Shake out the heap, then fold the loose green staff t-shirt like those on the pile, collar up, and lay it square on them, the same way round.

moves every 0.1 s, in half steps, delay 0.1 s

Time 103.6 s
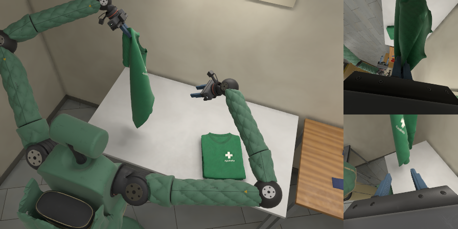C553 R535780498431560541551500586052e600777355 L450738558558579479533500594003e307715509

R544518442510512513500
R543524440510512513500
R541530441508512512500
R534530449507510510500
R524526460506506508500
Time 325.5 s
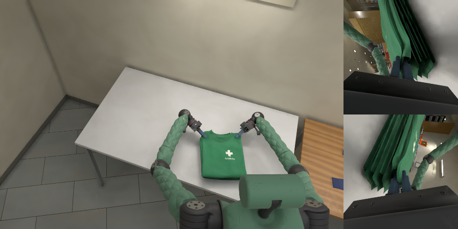C553 R620923520424530442500411454007e696886430 L569923519570534437499589547007e490882434

hold
R500496496
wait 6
R498492498500500500517 L500494496500500500517
R498488498e492484520 L500488496e512484518
R500484498e498480522 L498486498e508478522
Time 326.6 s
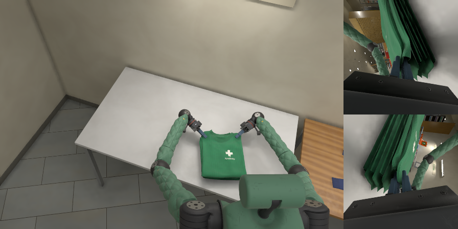C553 R620923520424530442501411454019e697885431 L569923519570534437499589546008e489882434

R500488498e496482520 L498486500e510478522
Re490486518 L500490498e516486518
R502494498 L500492498e520490516
R504494500 L498494498
R506492502 L494492502
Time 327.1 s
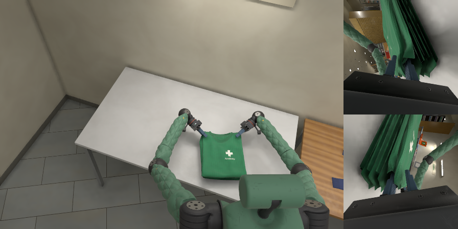C553 R621921520424530442500411454024e699883431 L569921519570534437499589546024e487880435

R510492504 L488492508
R514494508 L484494510
R516494512 L484494512
R518494512 L482494514
R520494512 L480494514
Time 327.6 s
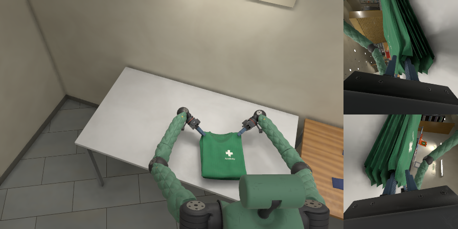C553 R624920523424530442500411454024e699881434 L565920523570534437499589546024e488877438

R520492512 L480492514
R522490514 L480490516
R520488512 L480490514
R520486512 L480486514
R518482510e481470530 L482482512
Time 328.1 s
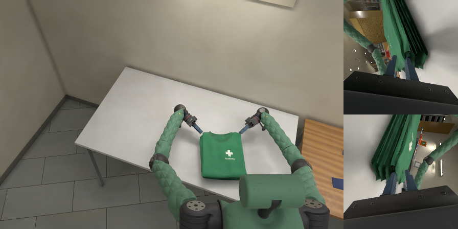C553 R630918528424530442500411454024e699878437 L560918527570534437499589546024e489874441

R514476508e489464532 L486476510
R512474506e490468528 L488474506e522470528
R506474502 L492476504e518470526
R504478500 L494478502e518472524
R500486498 Le524480522
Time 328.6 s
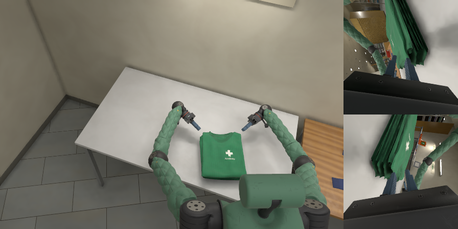C553 R634913530424530442500411454024e702873439 L557913530570534437499589546024e486869443

R500492498
L500498496
hold
R498494496500500500540 L498494496500500500540
R500480496506502500540 L494480496504500498540
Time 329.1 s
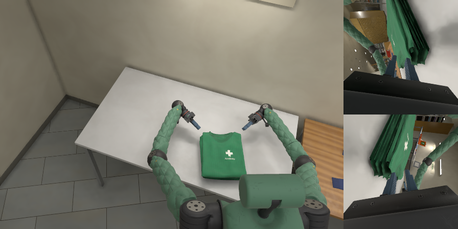C553 R634912530424530442500411454024e702873439 L557912530570534437499589546024e486868443

R506462494512502500540 L490462494512500498540
R510444490518502500540 L486444490518502500540
R512434488522502500540 L482432486522502500540
R514430484524502500540 L484430482524502498536
R516432480526502500525 L484432478526500498500
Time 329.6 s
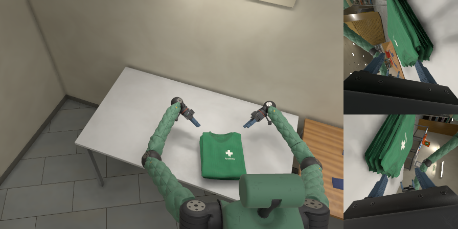C553 R636900529423538448500419441094e715870433 L554899528569543442500581559104e472866439

R516436474526502500500 L484436472526500500500
R517438466526500500500 L483438464526500500500
R517438458526500500500 L483438458526500498500
R517440454526500500500 L481440456526500498500
R515442448526500500500 L479442452526500498500
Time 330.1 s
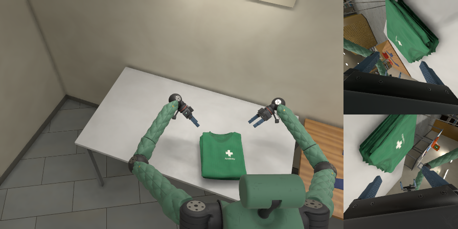C553 R640884521423549459499435424109e728867425 L550884521569555453499565576109e458863431

R515444446526500500500 L479446448526500500500
R513450448524500500500 L481450448524500500500
R513456448522500500500 L483454448522500498500
R511456446522500500500 L483458448522500498500
R511458442522500500500 L485460442520502498500
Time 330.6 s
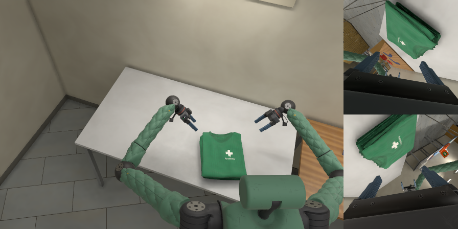C553 R645869506423558474498457410109e746863409 L545869506569565469499543590109e438859416

R509460438520498500500 L489460438520502500500
R509462434520498500500 L491462436520500500500
R507464430520500500500 L493464432520500498500
R505468430518500500500 L493466432520500498500
R503474446514500500500 L495476444514500500500
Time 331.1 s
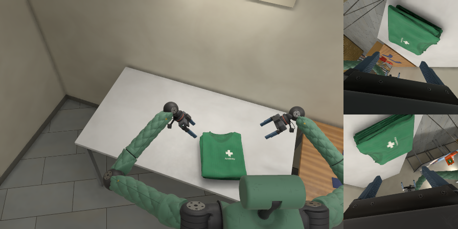C553 R647860489423562486498476403109e759857394 L542860489569570483500524597109e426855402

R501484462510500500500 L497484462510500500500
R500492482506498502500 L498494482
L498498494
R500500498500500500500
R500498496
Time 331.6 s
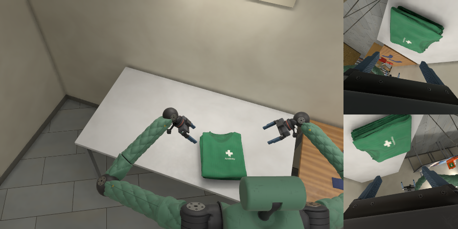C553 R648857482423563489499482402109e762856390 L542857482569571487499518598109e423853399

hold
hold
R500496494 L500496496
R500496494 L500496496
hold
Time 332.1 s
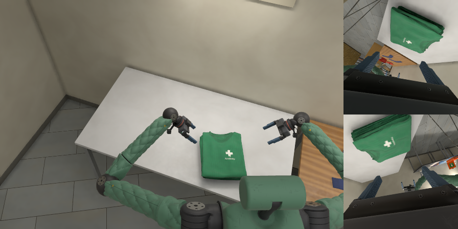C553 R648857482423563490499482402109e762855389 L542857482569571487500518598109e423853398

L498496498
hold
hold
hold
hold
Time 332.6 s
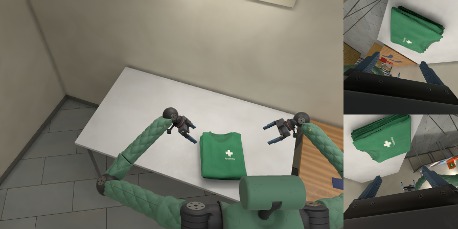C553 R648857482423563489499482402109e762855389 L542857482569571487500518598109e422853398

hold
hold
hold
hold
hold
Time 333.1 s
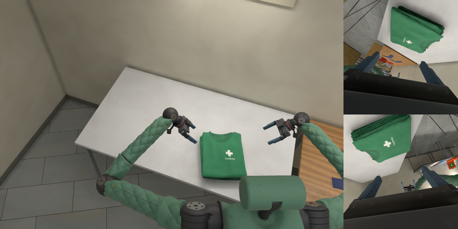C553 R648857482423563490499482402109e762855389 L542857481569571487500518598109e422853398

done
